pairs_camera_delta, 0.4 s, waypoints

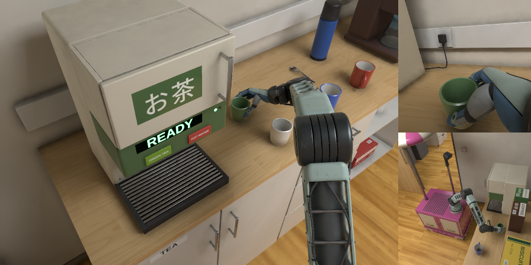R 155 -93 1174, -67 67 33, -46 -72 52, 61, tips 13 4 105, 17 78 106, 3 77 105, -10 76 102, -24 77 90. Camera 823, -1 -71 -71

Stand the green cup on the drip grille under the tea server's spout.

position x=-4 y=-8 z=-20 rotation rx=+0.3 ry=+0.6 rz=+0.6 grip=-16 thumb thumb_x=+2 thumb_y=+38 thumb_z=-8 index index_x=+0 index_y=-23 index_z=-1 middle middle_x=+0 middle_y=-10 middle_z=-1 ring ring_x=+0 ring_y=-2 ring_z=+0 little little_x=+0 little_y=-1 little_z=+1
